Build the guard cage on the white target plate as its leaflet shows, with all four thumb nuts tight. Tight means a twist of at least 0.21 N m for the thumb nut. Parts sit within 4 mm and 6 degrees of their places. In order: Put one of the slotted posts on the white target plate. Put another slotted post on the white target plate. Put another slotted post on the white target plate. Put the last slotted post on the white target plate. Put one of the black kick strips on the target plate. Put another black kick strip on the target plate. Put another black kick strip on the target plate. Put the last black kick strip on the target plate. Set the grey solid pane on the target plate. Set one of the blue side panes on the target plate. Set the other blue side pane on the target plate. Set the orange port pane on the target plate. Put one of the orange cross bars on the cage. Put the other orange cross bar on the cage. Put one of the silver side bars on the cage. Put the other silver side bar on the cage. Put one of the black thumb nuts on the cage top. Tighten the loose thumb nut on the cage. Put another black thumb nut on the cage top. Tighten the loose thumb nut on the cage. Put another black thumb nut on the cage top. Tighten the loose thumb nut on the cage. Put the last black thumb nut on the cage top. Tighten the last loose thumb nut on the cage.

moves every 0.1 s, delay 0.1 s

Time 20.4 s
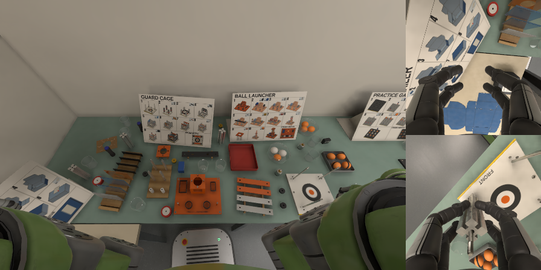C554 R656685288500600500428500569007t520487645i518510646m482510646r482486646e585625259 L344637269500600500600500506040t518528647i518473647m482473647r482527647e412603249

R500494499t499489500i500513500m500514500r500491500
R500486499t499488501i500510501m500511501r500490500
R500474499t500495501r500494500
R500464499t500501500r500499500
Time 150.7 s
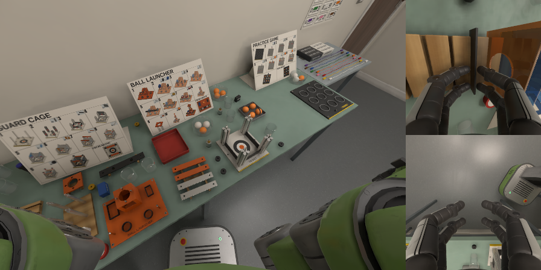C554 R650636288500600500415500448029t519477646i518523647m482523647r482477647e584598259 L321674254514593467535464414010t519513646i518487646m482488646r482513647e386610255

L501500498t500496501i500503501m500504501r500495500
Lt500496501i500503501m500499501r500495500
Lt500499500i500501500m500501500r500498499
L500499499t500491495i500513494m500514493r500485493
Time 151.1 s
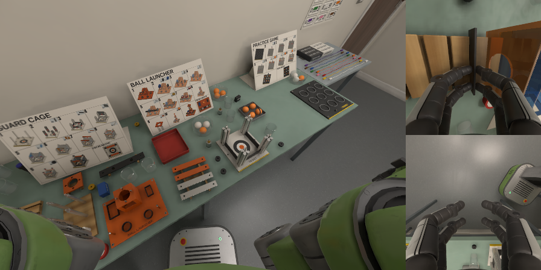C554 R650636288500600500415500448029t519477646i518523647m482523647r482477647e584598259 L321675254514593467535464414003t519509647i518490647m482491647r482510647e386610255

L500494499t500482489i500525485m500527484r500473484
L500485499t500477486i500533479m500534478r500467478
L501470499t500479487r500469479
L501457499t500480488r500470480
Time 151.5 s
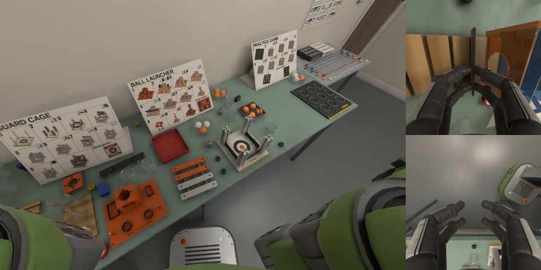C554 R650635288500600500415500448029t519477646i518523647m482523647r482477647e584598259 L321672254514593467535464414000t519506645i518492646m482492646r482506645e387609255

L501448500503500501500i500531480r500470481
L501447499507500503500
L501455498515500506500
L501467497522500508500
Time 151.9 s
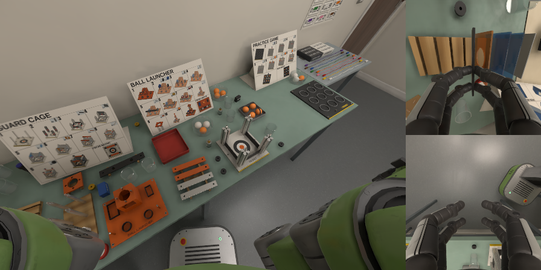C554 R650636288500600500415500448029t519477646i518523647m482523647r482477647e584598259 L321652254511595472536470412000t519506645i518492645m482493646r482506645e388601253

L501481496520500507500
L501491497514500504500
L500497499507500502500
hold
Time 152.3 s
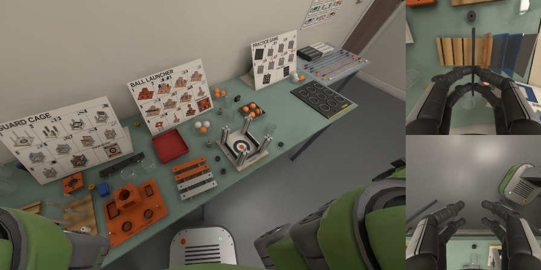C554 R650636288500600500415500448029t519477646i518523647m482523647r482477647e584598260 L321642254500600498537498407000t519506645i518492645m482493646r482506645e394601246

hold
hold
B500499501
B500493506
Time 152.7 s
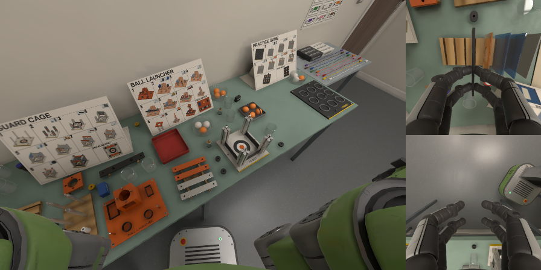C554 R650636288500600500415500448029t519477646i518523647m482523647r482477647e584598259 L321642254500600500537500407000t519506645i518492645m482493646r482506645e394601245

B500480516
L503498500501500500500 B501466527
B502455536
Lt500481489i500532479m500533478 B502448541
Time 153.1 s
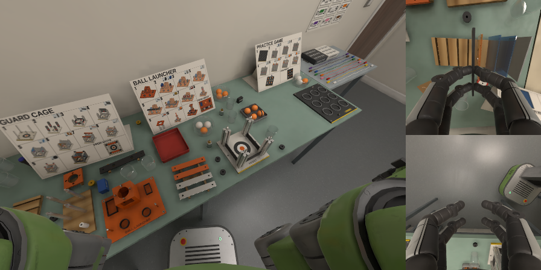C554 R652635288501600500415501448029t519477646i518523647m482523647r482477647e589598261 L322644255501600500537499407000t519506645i518492645m482493646r482506645e399601244

B502444544
B503444545
B503448542
B502456535
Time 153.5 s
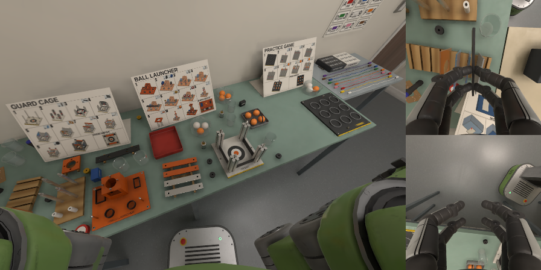C554 R650636288500600500415500448029t519477646i518523647m482523647r482477647e585598262 L320642255500600501537501407000t519506645i518492645m482493646r482506645e396601244

B501468526
B501481516
hold
Lr500471482
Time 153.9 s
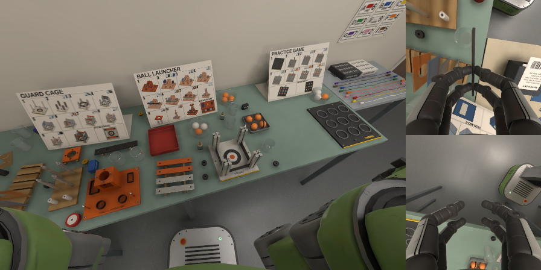C554 R649636288499600500415499448029t519477646i518523647m482523647r482477647e582598260 L320641254500600500537501407000t519506645i518492645m482493646r482506645e392601245

hold
hold
hold
hold
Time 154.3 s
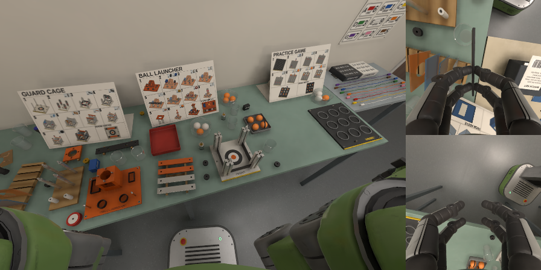C554 R651635288500600500415500448029t519477646i518523647m482523647r482477647e585598260 L321643255501600500537500407000t519506645i518492645m482493646r482506645e395601245

L507495507
L511494518
L518493534500501500500
L525494548
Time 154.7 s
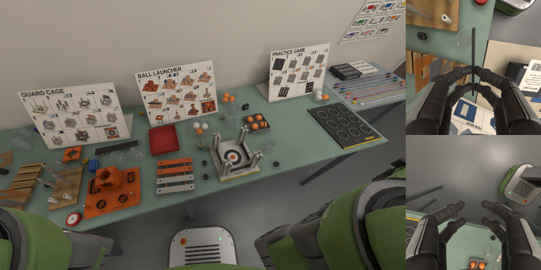C554 R650636288500600500415500448029t519477646i518523647m482523647r482477647e583598260 L323641258500600500537500407000t519506645i518492645m482493646r482506645e395600247

L529494557500501499500
L530494560500501499500
L531495560500502500500
L533496560
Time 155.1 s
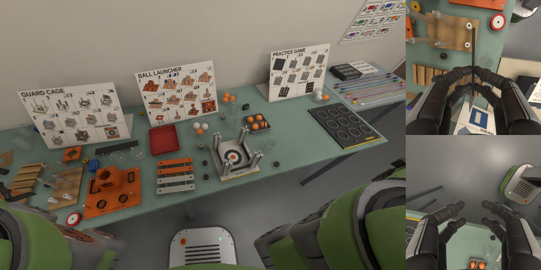C554 R650636288500600500415500448029t519477646i518523647m482523647r482477647e584598259 L334638282500600500536500407000t519506645i518492645m482493646r482506645e404598256

L534496558
L536497556501501499500
L540497554
L543496553
